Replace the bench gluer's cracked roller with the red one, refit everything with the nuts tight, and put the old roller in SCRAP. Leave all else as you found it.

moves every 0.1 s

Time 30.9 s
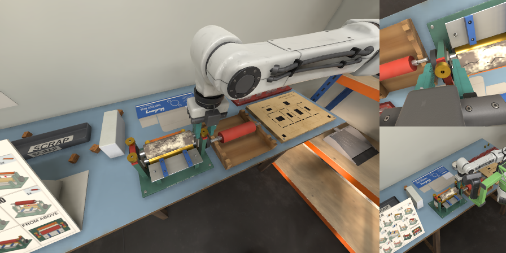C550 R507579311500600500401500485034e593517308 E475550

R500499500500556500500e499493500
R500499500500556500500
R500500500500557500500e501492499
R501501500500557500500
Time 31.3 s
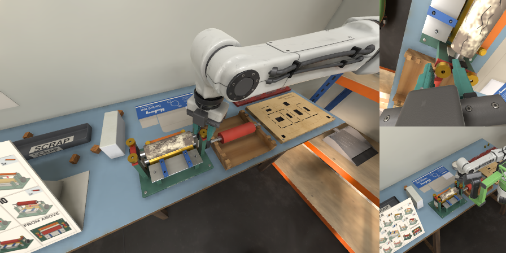C550 R508580311500600500422500563034e593516308 E475550

R500499500500556500500
R500499499500556500500e500492499
R500500499500557500500
R500500500500557500500
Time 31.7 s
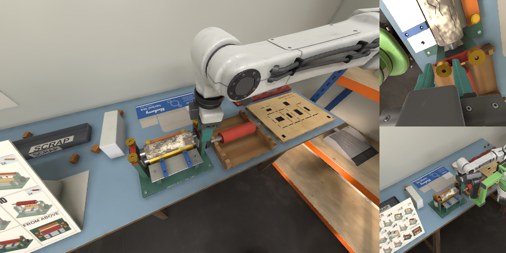C550 R508580311500600500494500600034e593513307 E475550

R500500500500557500500e500492499
R500499500500556500500
R500499500500556500500
R500500500500557500500e499493499
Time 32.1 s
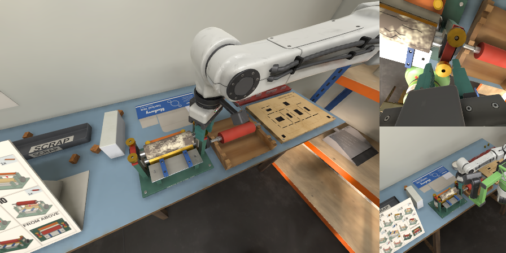C550 R508580311500600500570500572034e593510307 E475550

R500500500500557500500
R500499500500556500500
R500499500500556500500e499492499
R500500500500557500500
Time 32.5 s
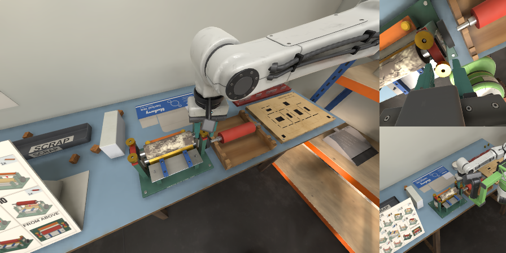C550 R507580311500600500600500497034e592507307 E475550

R500500500500557500500e500490498
R500500500500557500500
R500499499500553500466
R500500500500534500500
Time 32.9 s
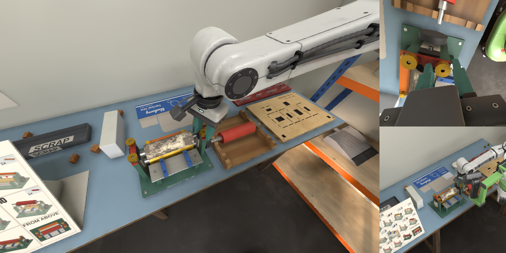C550 R507580311500600500569499428034e591504306 E475550

R500500500500510500500
R500499500500480500500e501500500
R500499500500457500500
R500499500500446500500e502506501
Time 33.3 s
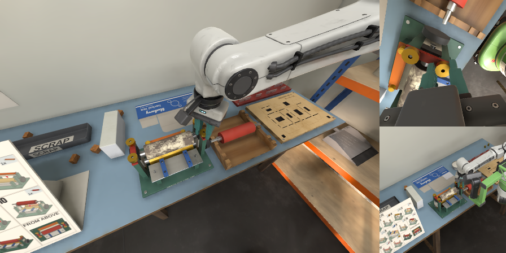C550 R507580311500600500590500457024e592504306 E475550

R500500500500443500500
R500499500500443500500e502507501
R500499500500443500500
R500499500500443500500e502507501
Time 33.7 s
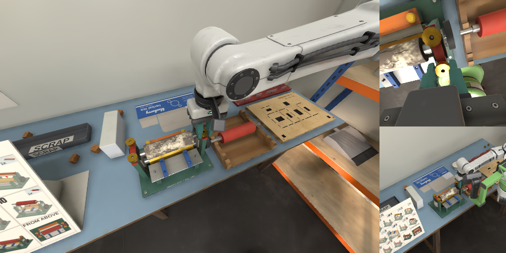C550 R508580311500600500592500538024e592508307 E475550

R500499500500443500500
R500499499500443500500e501507501
R500499499500443500500
R500499499500443500500e499506501
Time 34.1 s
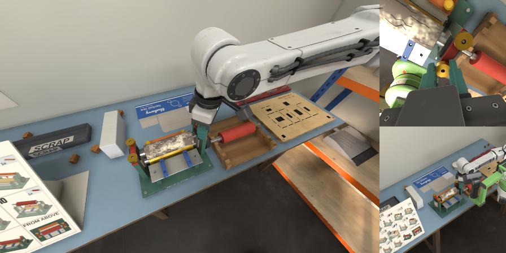C550 R508580311500600500533500594024e593511307 E475550

R500499499500443500500
R499499499500443500500e499506501
R499499499500443500500
R499499499500443500500e499505501
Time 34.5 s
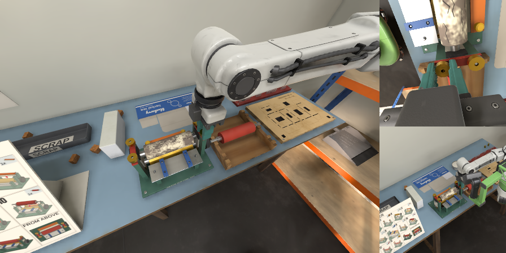C550 R508580311500600500453500588024e594514307 E475550

R500499499500443500500
R500499499500443500500e500504500
R500499498500443499500
R500499498500443499500
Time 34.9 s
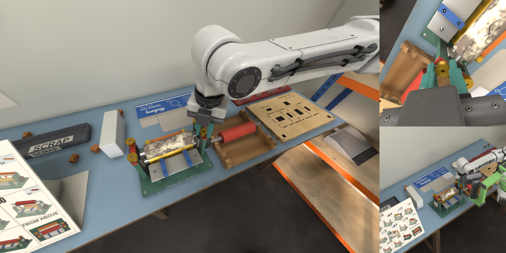C550 R508579311500600501403500524024e594516308 E475550

R500499498500443500500e498505501
R500499498499443500500
R500498498499443499500e500502501
R500498498500443499500
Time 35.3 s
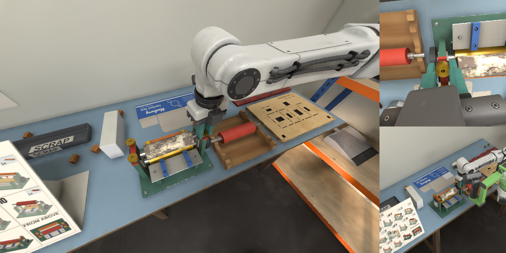C550 R508580311500600500417500444024e594519308 E475550

R500497498500443500500
R500497498500443500500e500501500
R500496499500447499500
R500498499500466499500
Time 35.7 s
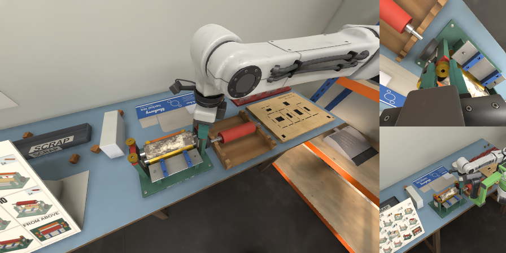C550 R507579311500600500480501402024e594520308 E475550

hold
hold
hold
R500493499499501500500
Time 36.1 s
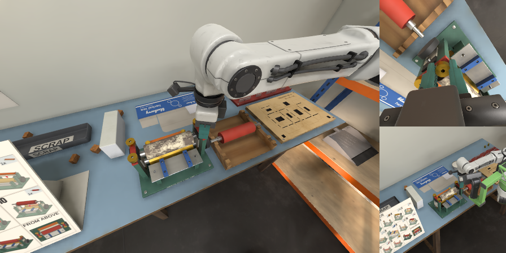C550 R507579311500600500484500401024e593520308 E475550

R498487497499502500500
R491483493500505500500
R484484490500508500500
R478485486500514500500
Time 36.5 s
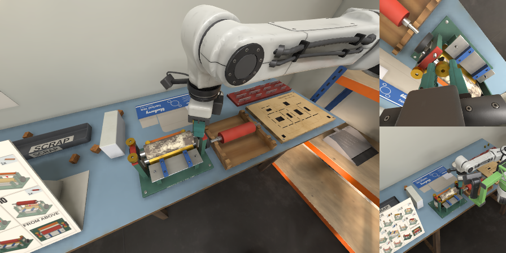C550 R503572308500600500475500403024e590517310 E475550

R474488482500521500500e473485509
R467490477500529500500e464480509
R460493473500537500500e456481510
R454496469500543500500e447482509
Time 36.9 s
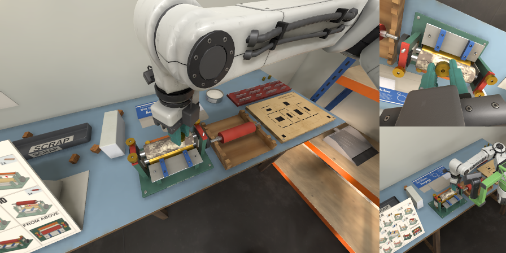C550 R488569298501600500434500425024e575509314 E475550

R450500466500547501500e441483506
R449506466500549501500e440489503
R450512466500549500500e437493499
R452518467500549500500e438499496
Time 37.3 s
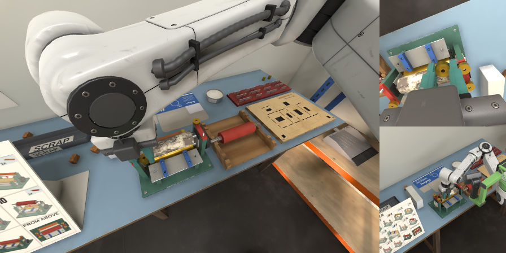C550 R466572283501600500401501486024e548504316 E475550

R454525469500549501500e442506494
R459534472500549501500e448513493
R463541475500548501500e452521492
R470547480500548500500e459526492
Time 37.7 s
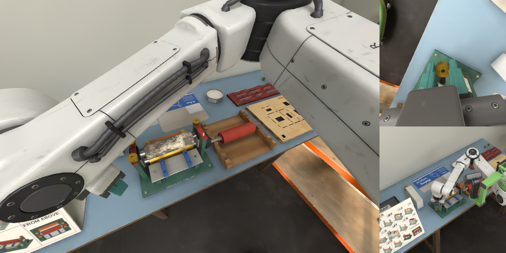C550 R448587272500600500416500553024e525509313 E475550

R477550484500546500500
R485548489500540501500
R491544494500532501500
R496538498500522501500e492524498
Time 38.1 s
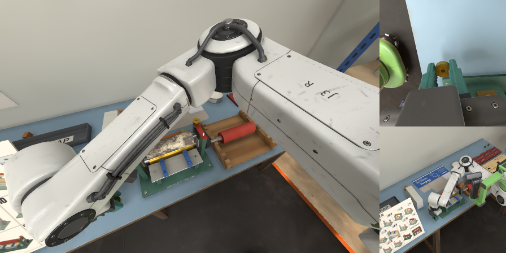C550 R442607268500600500455500589024e514522310 E475550

R498532499500513500500
R500523499500506500500
R501517500500502500512
R501508500
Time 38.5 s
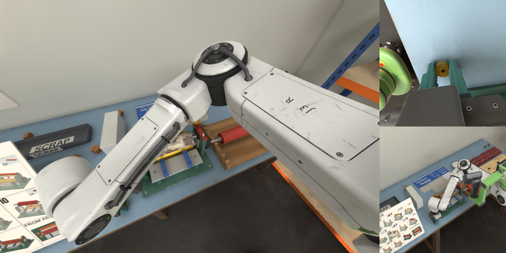C550 R442617268500600500463500593024e512530310 E475550

R500502500
hold
hold
R500500500
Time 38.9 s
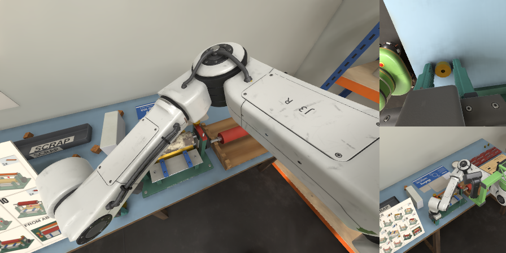C550 R442618268500600500463500593036e512530310 E475550

hold
hold
R500489500500501500500
R500478500500503500500
R501468501500508500500
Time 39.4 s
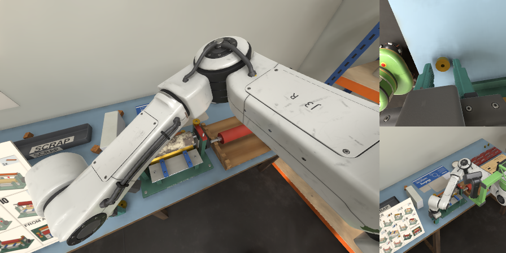C550 R442612268500600500466500594036e512528310 E475550

R502463502500514500500e506477502
R505457504500524500500e509470502
R508451506500535500500e515467503
R513447512500543500500e522466504
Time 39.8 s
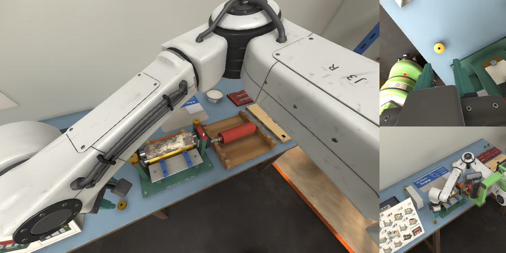C550 R445592270499600500506500600036e517515311 E475550

R518445517500548499500e527463503
R524448523500550499500e536462503
R529454528500551500500e543464502
R535462533500551500500e550482506
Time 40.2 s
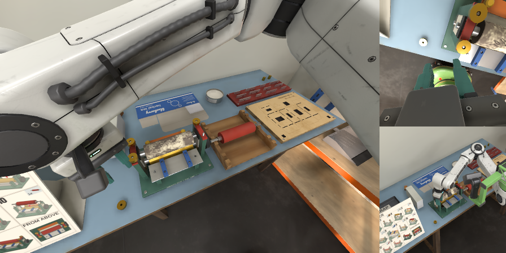C550 R456571280500600501572500569036e532500312 E475550

R539469537499551500500e554489505
R542479540499550500500e556499505
R544486542500550499500e555502502
R545495543500550499500
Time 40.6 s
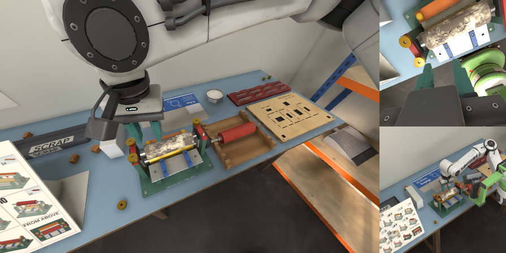C550 R474562298500600500600500502036e556498314 E475550

R545501543500551500500
R544507542500550500500
R542512540500547500500e540498490
R536516534500540499500e532498491
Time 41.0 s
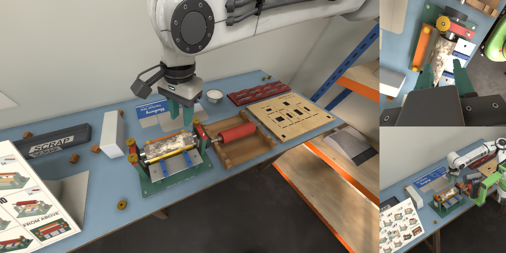C550 R493566315500600500577500436036e576497310 E475550

R529517527500532500500
R521516520501522500500
R515515514501514500500
R510518509500508499500
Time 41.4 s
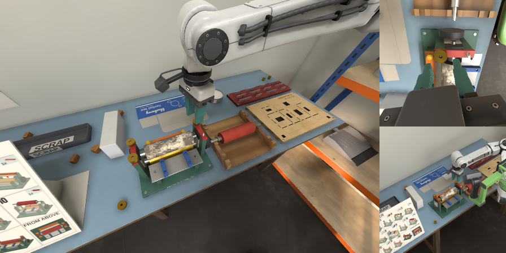C550 R501573323500600500555500416036e584499308 E475550

R507520507500505500500
R503519503
R501515500500501500464
R500508500
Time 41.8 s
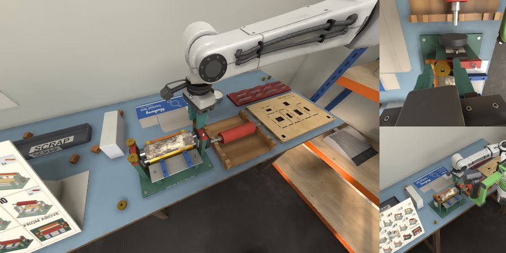C550 R502581324500600499552500414036e585504309 E475550

R500502500
hold
hold
hold
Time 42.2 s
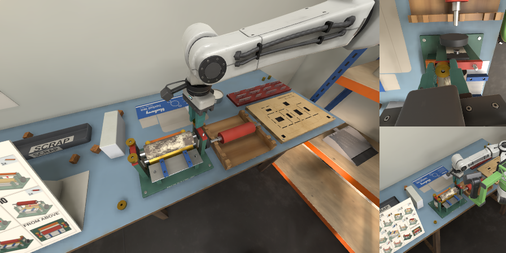C550 R502581324500600500552500414026e585504309 E475550

hold
hold
R500500500500476500500e500501500
R500500500500453500500
R500500500500444500500e502507501
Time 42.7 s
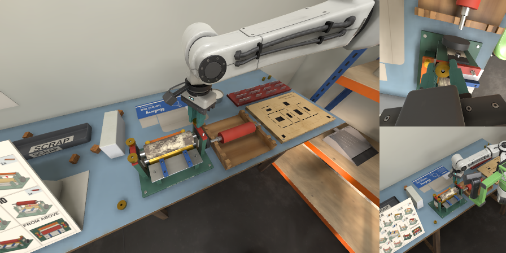C550 R502581324500600500577500436024e585505309 E475550

R500500500500443500500
R500500500500443500500
R500500500500443500500e502507501
R500500500500443500500
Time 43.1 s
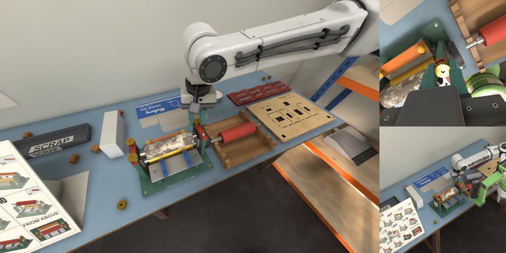C550 R502581324500600500599500514024e586509310 E475550

R500500500500443500500e500505501
R500500500500443500500
R500500499500443500500
R500500499500444500500e500507501
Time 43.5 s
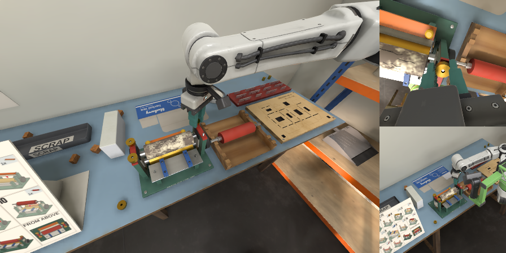C550 R502581324500600500556500583024e587512310 E475550

R500500499500444500500
R500500499500443500500e499505501
R500500499500443500500
R500500499500443500500e499505501
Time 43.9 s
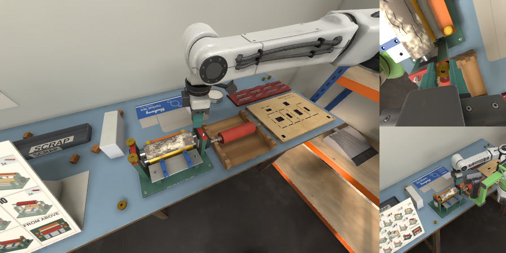C550 R502581324500600500477500597024e587515311 E475550

R500500499500443500500
R500500499500443500500e501503500
R500500499500443500500
R500500499500443500500
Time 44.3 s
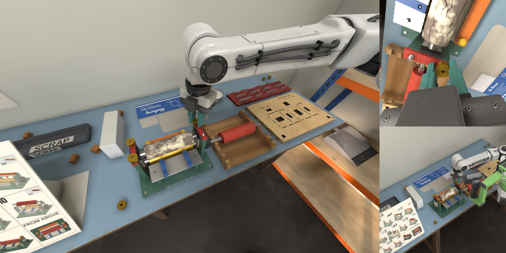C550 R502581324500600500412500548024e587516311 E475550

R500500499500443500500e501504500
R500499499500443500500
R500499499500443500500
R500499499500443500500e499505501
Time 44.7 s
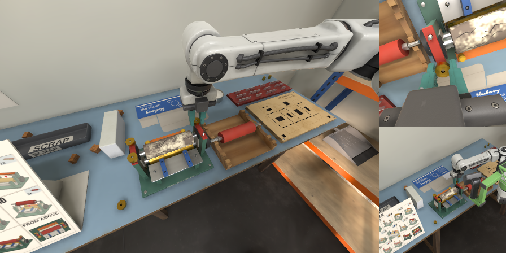C550 R502580324500600500406500467024e587518311 E475550

R500499499500443500510
R500499499500443500500e501503500
R500499499500447500500
R500499499500466500500
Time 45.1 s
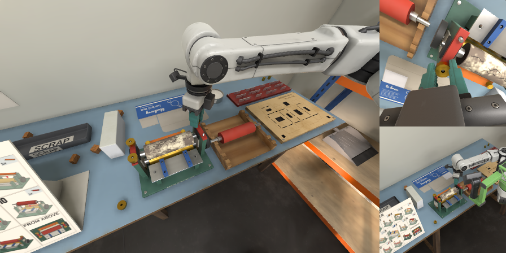C550 R502581324500600500459500409025e588521311 E475550

hold
hold
hold
hold
hold
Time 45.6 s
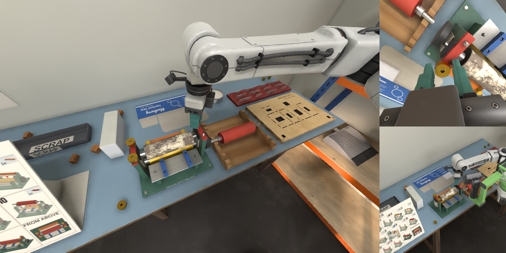C550 R502581324500600500470500405034e588521311 E475550

R500500500500523500500e499496500
R500500500500546500500
R500500500500555500500e499495500
R500500500500556500500
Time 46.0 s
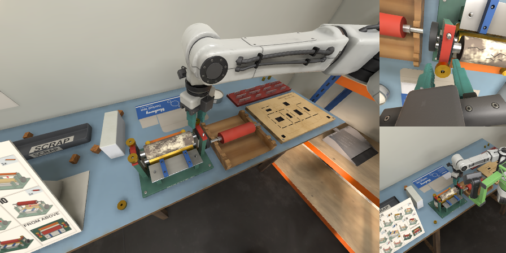C550 R502581324500600500419500441034e587520311 E475550

R500499500500556500500e501492499
R500500500500556500500
R501499500500556500500
R500500500500556500500e501494499
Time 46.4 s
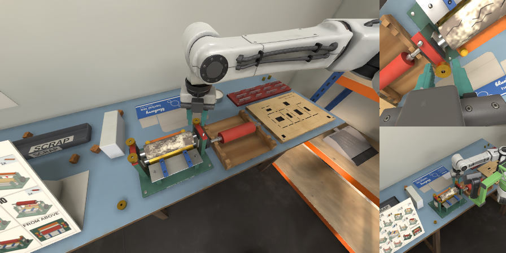C550 R502581324500600500402500519034e587518311 E475550

R500500500500557500500
R500500500500557500500
R500500500500556500500e499495500
R500500499500556500500
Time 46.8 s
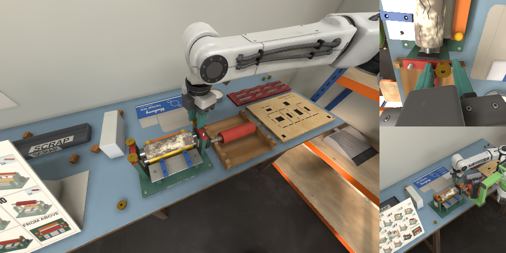C550 R502581324500600500448500585034e587516311 E475550

R500499499500556500500e500492499
R500500500500556500500
R500499500500556500500
R500500500500556500500e500492499
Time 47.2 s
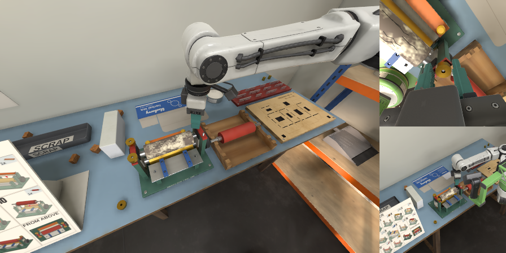C550 R502581324500600500528500596034e587513310 E475550

R500500500500556500500
R500500500500557500500
R500499500500557500500e499493499
R500499500500556500500
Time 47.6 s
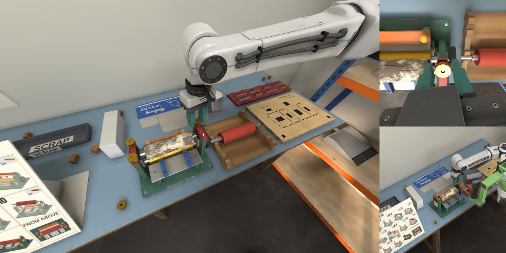C550 R502581324500600500590500544034e586510310 E475550

R500500500500556500500e499492499
R500500500500556500500
R500499499500556500500e499493499
R500500499500556501500
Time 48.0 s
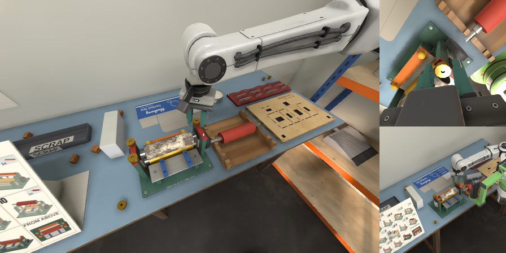C550 R502581324500600500593500464034e586507310 E475550

R500500500500556500500e499491498
R500500500500553500466
R500499500501535500500
R501499500500511500500
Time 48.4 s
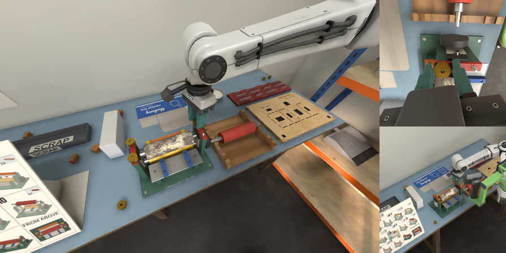C550 R502581324500600500556500417034e585504309 E475550

R500500500500480500500e501500500
R500500500500456500500
R500500499500445500500
R500500499500443500500e502507501
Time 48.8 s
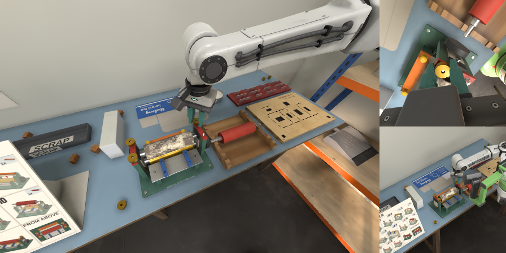C550 R502581324500600500594500465026e586506309 E475550

R500500499500443500500
R500500499500443500500
R500500499500443500500e502508501
R500500499500444499500
